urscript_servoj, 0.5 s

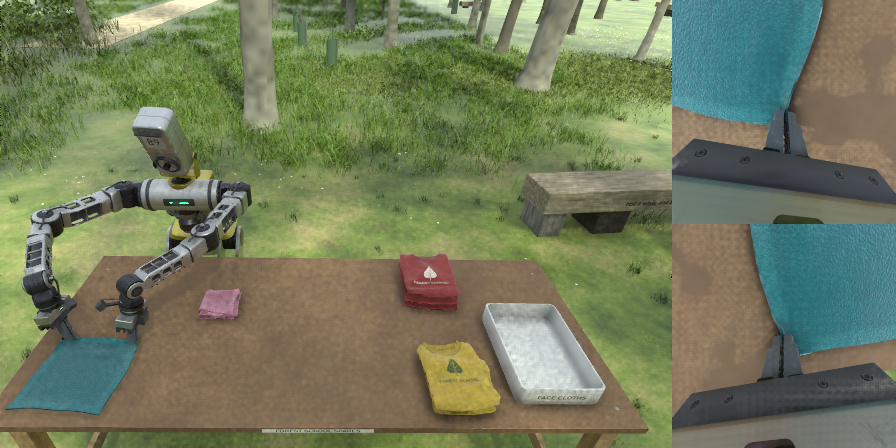R joints 96 38 -104 65 -74 74 -63, 580 -252 762, 9 17 -98, 100 -5 8, 3. L joints 89 -10 -93 29 -83 78 -56, 594 -47 762, 8 -17 -98, -99 6 -9, 4. Torso joints 228. Base. Camera 1522 551 1803, -84 3 -54, 3 100 2
servoj([1.6687, 0.6703, -1.8126, 1.1292, -1.2998, 1.2892, -1.1080]) # right
rq_move(249) # right
servoj([1.5548, -0.1685, -1.6155, 0.5036, -1.4535, 1.3678, -0.9735]) # left
rq_move(246) # left
set_torso([0.228])
set_base([0.000, 0.000, 0.0000])

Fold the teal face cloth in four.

servoj([1.7535, 0.8522, -1.8172, 1.5100, -1.3285, 1.3365, -0.9191]) # right
rq_move(255) # right
servoj([1.6193, 0.1214, -1.6198, 1.1628, -1.4593, 1.3776, -0.5737]) # left
rq_move(255) # left
set_base([0.000, 0.000, 0.0001])
